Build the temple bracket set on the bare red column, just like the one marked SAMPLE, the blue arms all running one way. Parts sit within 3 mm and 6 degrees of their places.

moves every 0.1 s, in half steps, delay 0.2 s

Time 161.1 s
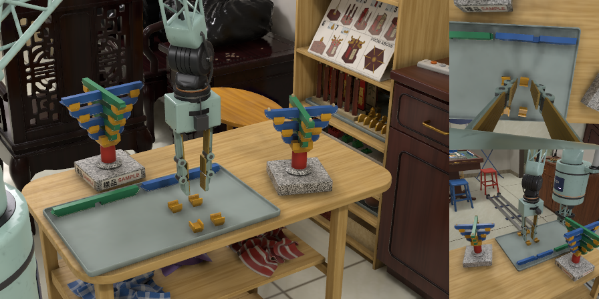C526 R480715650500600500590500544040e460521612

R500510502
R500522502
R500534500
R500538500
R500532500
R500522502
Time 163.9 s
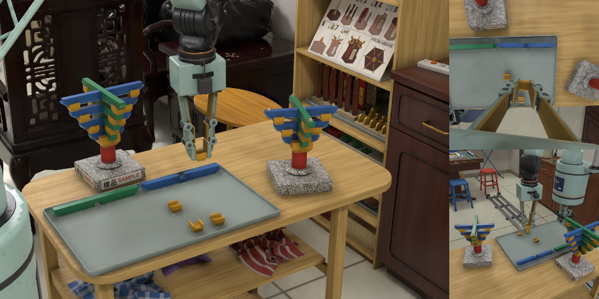C526 R485687654500600501594499535027e457501600

R556414536498510500500
R565424542498510500500
R569432545500510500500
R577440548500510500500
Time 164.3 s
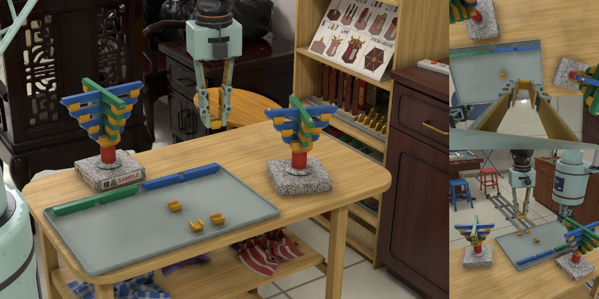C526 R494671659499600500596501529027e458495595

R580446550500510498500
R582450554502510498500
R582454552502510498500
R575464547502508498500
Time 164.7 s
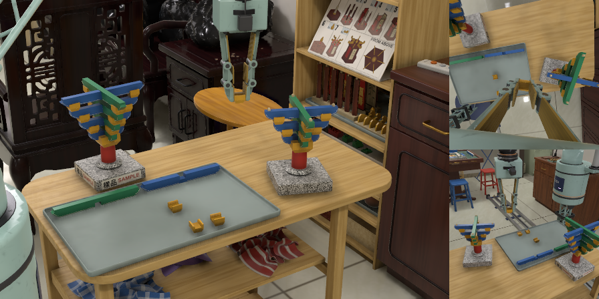C526 R512656671499600499598501521027e465498593

R565476542502506498500
R550494533
R536508522
R519518512
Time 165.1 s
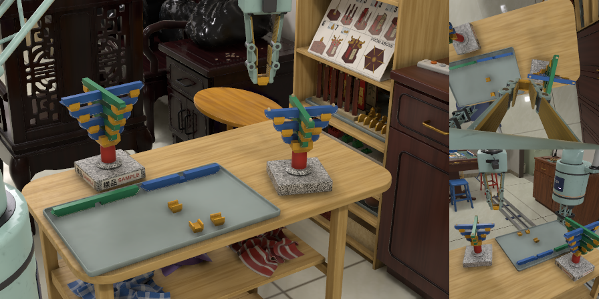C526 R526650679498600499599502517027e471505596

R506518503
R500512500
R500504500502500498500
hold
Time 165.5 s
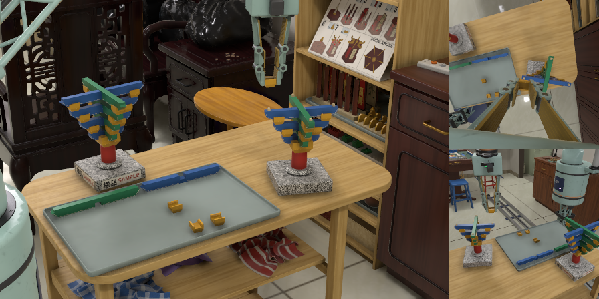C526 R528654680499600500599501517027e472508597

hold
hold
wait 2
R500512500
R500528500
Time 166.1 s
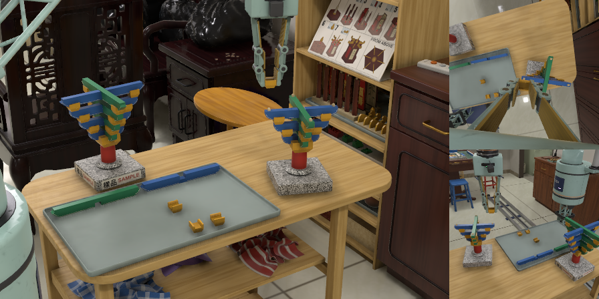C526 R528654680500600500599500517027e472508597

R502548500
R502558500
R500556500
R500544500
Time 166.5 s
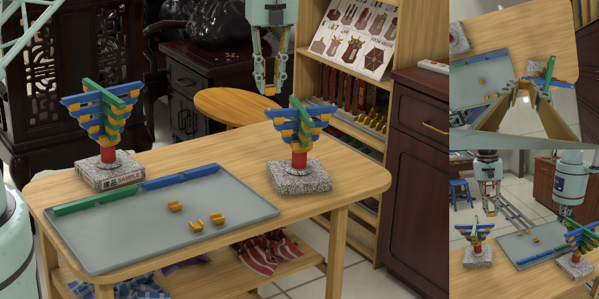C526 R528662680499600499599501517027e474513599

R500530500
R500522500
R500510500
R500502500
